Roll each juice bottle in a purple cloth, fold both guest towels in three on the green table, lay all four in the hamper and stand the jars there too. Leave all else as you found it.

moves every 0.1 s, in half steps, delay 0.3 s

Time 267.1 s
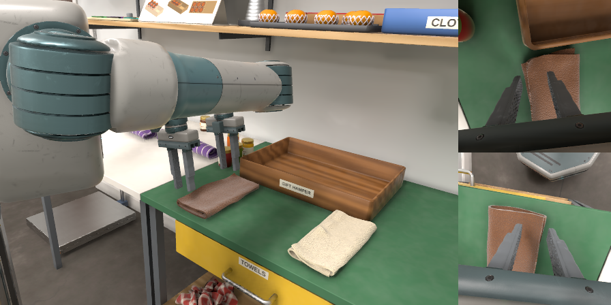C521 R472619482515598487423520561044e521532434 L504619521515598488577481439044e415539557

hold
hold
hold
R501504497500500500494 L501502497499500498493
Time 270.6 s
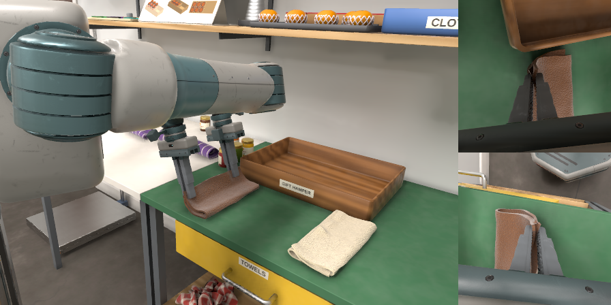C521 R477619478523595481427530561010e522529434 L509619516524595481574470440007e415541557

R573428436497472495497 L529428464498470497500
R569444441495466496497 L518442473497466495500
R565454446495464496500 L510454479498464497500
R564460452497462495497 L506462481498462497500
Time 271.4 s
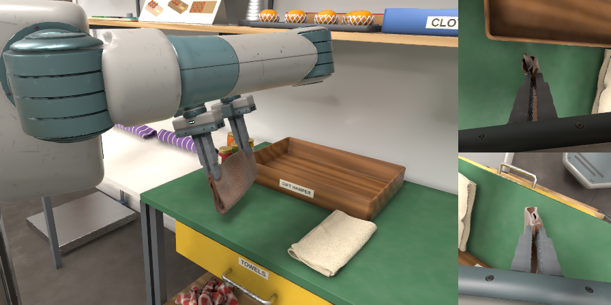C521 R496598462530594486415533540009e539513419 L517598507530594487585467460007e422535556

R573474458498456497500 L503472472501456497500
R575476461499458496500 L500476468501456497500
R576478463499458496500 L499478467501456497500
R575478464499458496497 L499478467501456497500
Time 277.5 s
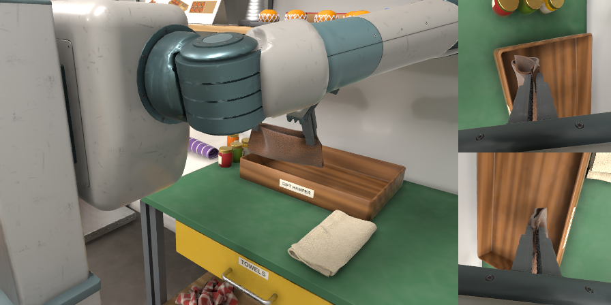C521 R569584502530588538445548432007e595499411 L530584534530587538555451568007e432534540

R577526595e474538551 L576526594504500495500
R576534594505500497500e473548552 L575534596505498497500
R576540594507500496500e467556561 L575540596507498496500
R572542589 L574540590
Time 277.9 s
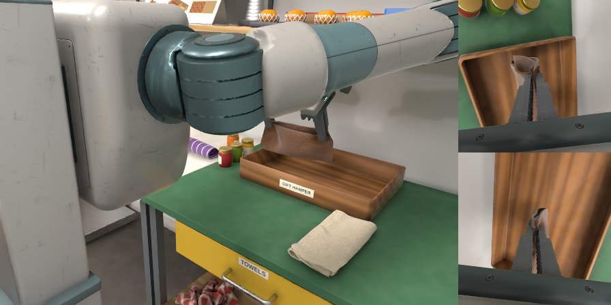C521 R580586516531587539446550432007e593502416 L541586547531587539554450568007e437534538

R553530563 L551530564
R528516534 L528516534
hold
hold
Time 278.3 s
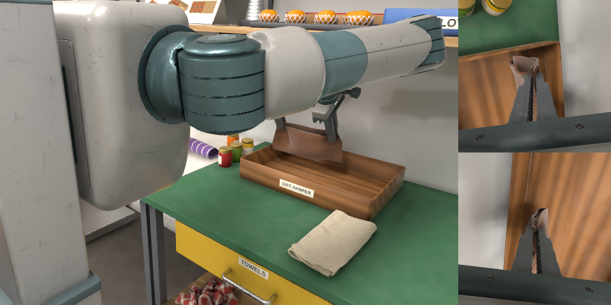C521 R592592532532586540447551433007e588509424 L553592563532586541553448567007e446536535

hold
hold
R500500500502500499500
R500498500
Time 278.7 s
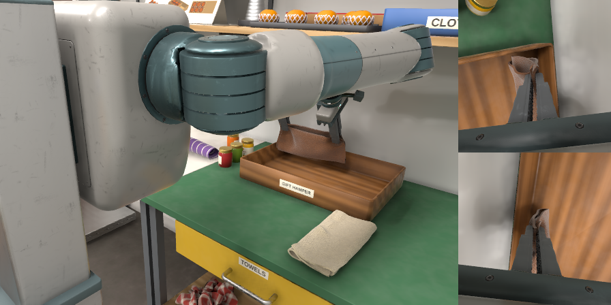C521 R596594536533585541447552433007e586512427 L557594567532585541553447567007e449537533

hold
hold
hold
hold
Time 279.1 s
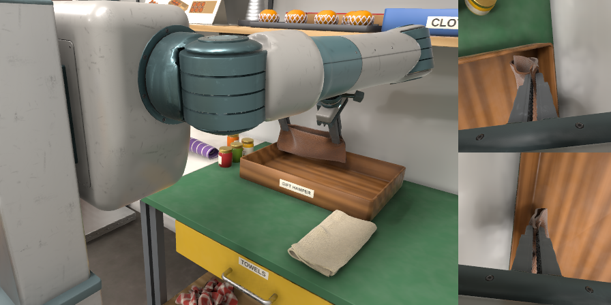C521 R596595536533585541447553434007e586513427 L557594568533585541553447567007e449537533

hold
R519518521 L521518520
R540540541 L541540542
R552560554 L552560554
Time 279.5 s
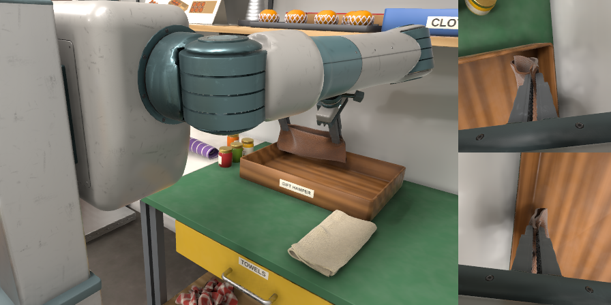C521 R596594536533585542447553434007e586513427 L557594567533585542553447567007e449537533

R548568549 L548566552
R529560529500500500500 L527558530
R504546502498500501500 L502546503500500500500e525518483
R484536480497500502500 L482536481497500502500
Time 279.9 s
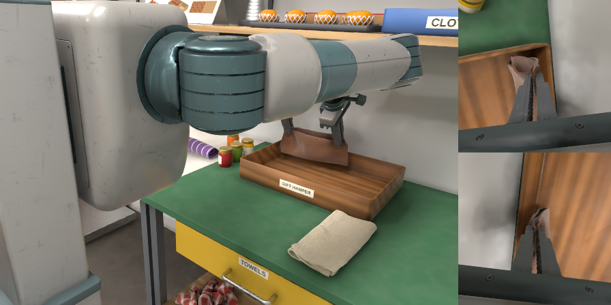C521 R601599542533585541447553433007e583518431 L562599573532585541553448567007e456539530

R472536466493500504500 L472536466493500504500
R470544460490500507500e500520500 L469546461490500507500
R467552459488500508500e497520502 L466554460487500509500
R470558463487500509500 L468558464486500512500
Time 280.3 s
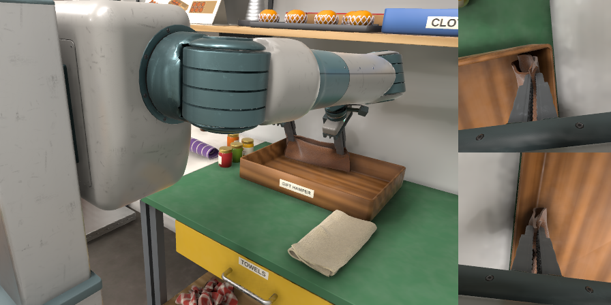C521 R604608545531586540446551433007e579525435 L565608576532586541553449567007e460542527

R472558466486500512500 L473556468486500512500
R478550471485500513500 L479550473486500512500
R483540478485500513500 L483540478486500512500
R487526485 L488524486488500508500
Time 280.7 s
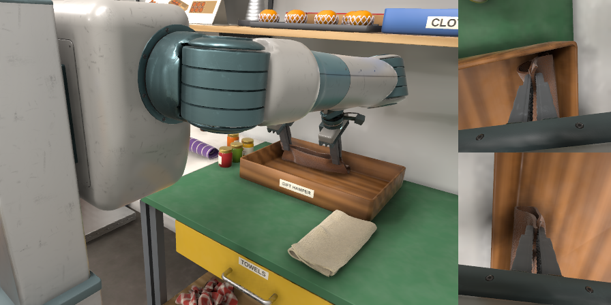C521 R598618538527590534444544430007e580529434 L559618569527590534556456570007e458547527

L492512491
hold
L497500495498500501500
L498498497
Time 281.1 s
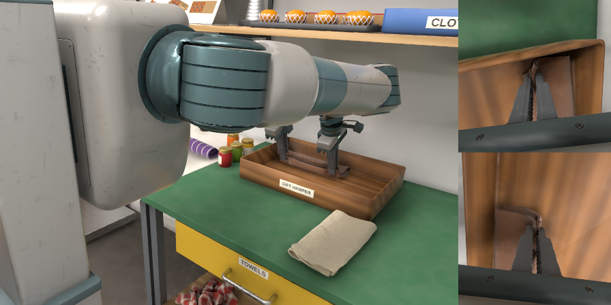C521 R596624535522593528442536427007e578532435 L557624566522593528558464573007e460548525

R499498498498500501500
hold
hold
R498498497
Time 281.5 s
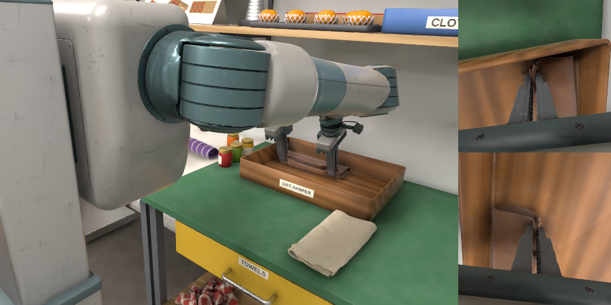C521 R596625535522594527441535427007e578533436 L557625566522594527558465573007e460549525

R497498495500500500517 L498498497498500501517
R492502488495500503500 L493500490496500505500
R488504482490500507526 L486504483491500508521
R479504473485500513500 L479504473485500513500
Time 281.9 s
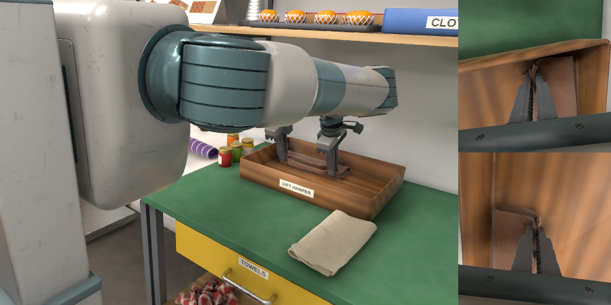C521 R596625535521594527441534427007e577533436 L557625566522594527558465573007e460549525

R473502468481498515505 L473502468480500516504
R470498463480500516500 L471498464478500517500
R469494461480500516500 L470494463480500516500
R469492461483500514500 L469490461483500514500
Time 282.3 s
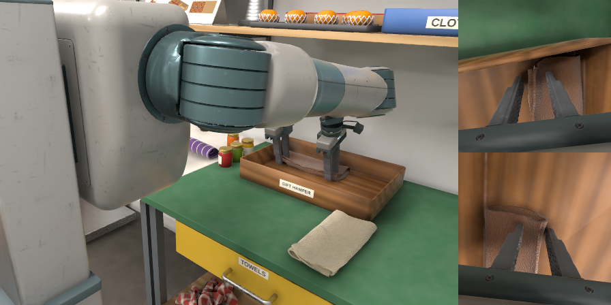C521 R594626532517596521440527425044e577533436 L555626563517596522560472575044e461548524

R471484464486500512500 L470484463488500511500
R476460468493500504500e515468490 L474460469495500503500
R482432474502500499500 L480432475502500499500
R481410469507504493500 L486412476508504494500e462464533
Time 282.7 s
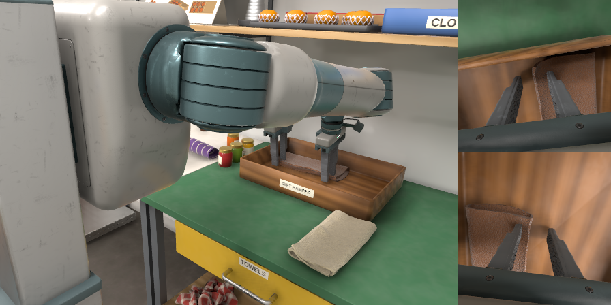C521 R589625526509599511438514423044e576534437 L550625557509599511562486577044e464547523

R482402459510508490500 L490402471510508490500
R479400451512510489500 L492402467512510489500
R481406450513512491500 L494406466512510489500
R485430464510508493500 L495432475509508492500
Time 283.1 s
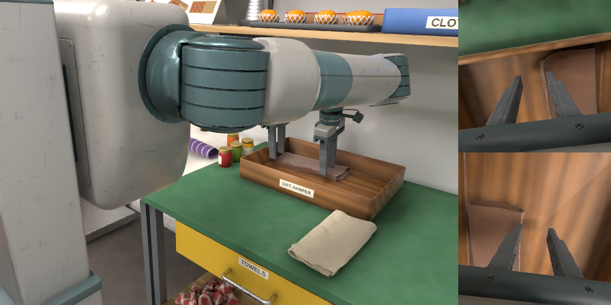C521 R586613521511599513437517424044e584523430 L547613553511599513563483576044e456543529

hold
R496484491
L499496498
hold
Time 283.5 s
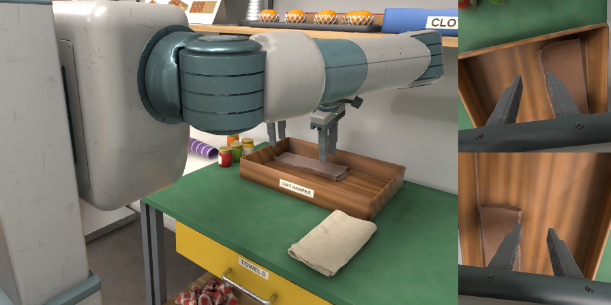C521 R584601515516597518435524428044e590514422 L547601548516597518565475572044e450538533

hold
hold
hold
B499501496
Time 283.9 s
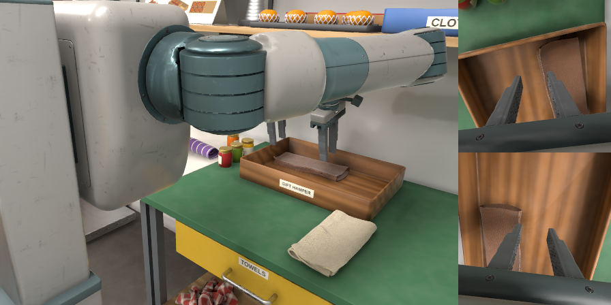C521 R584601515516597518435524428044e590513422 L547601549517597518565476572044e450538533

B495505484
B490511468
B485516453
B482519442
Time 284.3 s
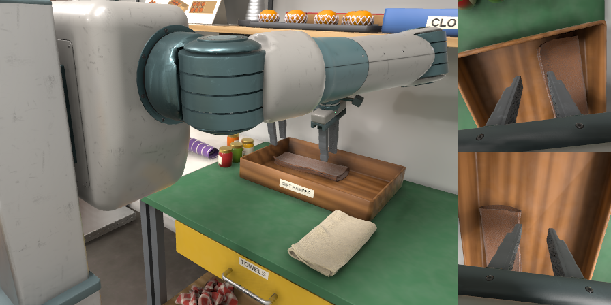C521 R584601513516597518434524429044e590513421 L548601548517597518566476571044e451538533

B480521435
B479522433
B480521436
B483518444
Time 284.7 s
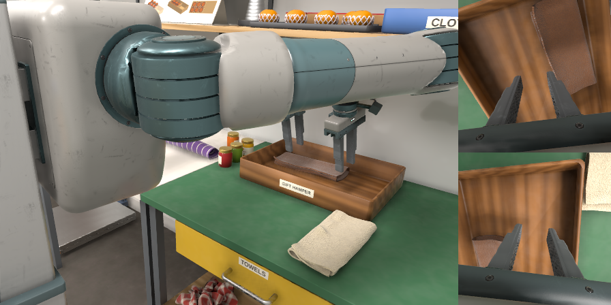C521 R592600490519597515424524440044e585513401 L561600529519597515576475560044e461538530

B487514456
B492509471
hold
hold
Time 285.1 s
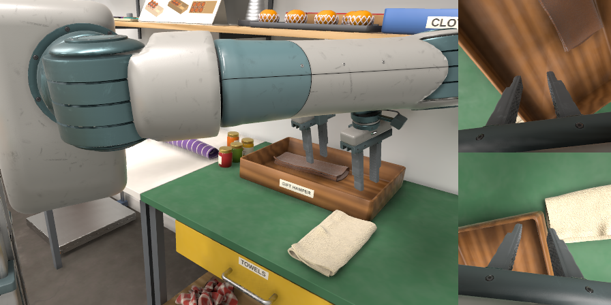C521 R597600458521597511414524456044e571513369 L575600503522597511586475544044e479538522

hold
hold
hold
hold
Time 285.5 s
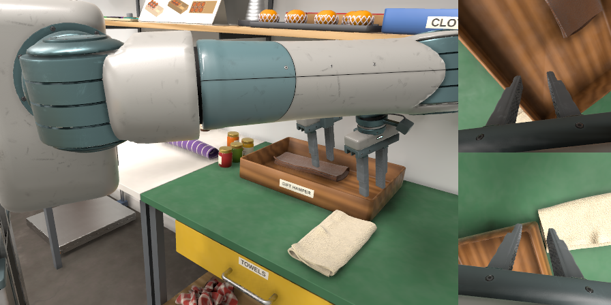C521 R598601455521597511413524458044e569513367 L577601500522597511587476542044e481538521

hold
hold
hold
hold
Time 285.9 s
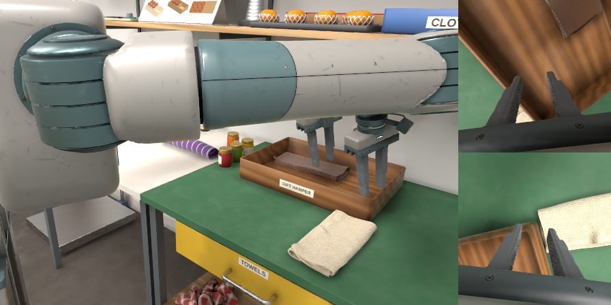C521 R598600455522597511413524458044e569513366 L576601500522597511587475542044e481538521

hold
R473498482500512500500 L495498489500512500500
R449500467500526500503 L491500480500526500503
R430502454500536500500 L488502472500536500500
R422502449500540500500 L487502467500540500500
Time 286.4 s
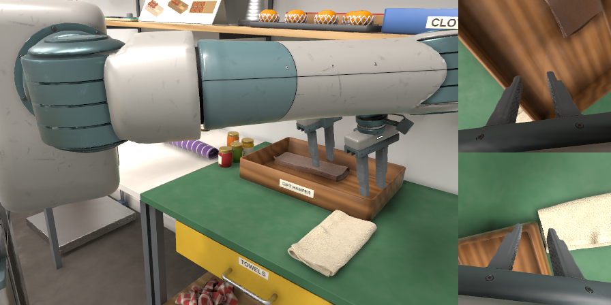C521 R598601455522597511413524458044e569513366 L576601500522597511587476542044e481538521

R421502447500542500500e502488482 L486504466500540500500
R422504449500542500500 L489504466500542500500
R425506454498540501500 L494506466500540500500
R431506460498538501500 L499504462500540500503
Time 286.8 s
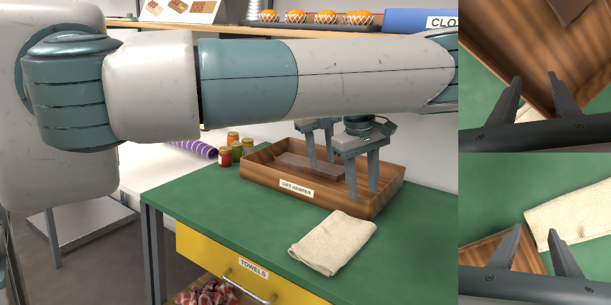C521 R587601448524597507406525475047e570511361 L575601496524597506594476525047e479539523

R436506463498538501500 L500506461500538500500
R439506467498538501500 L502506460500538500500
R439506467498538501500 L502506460500536500500
R437506468498538501503 L503506459500536500500
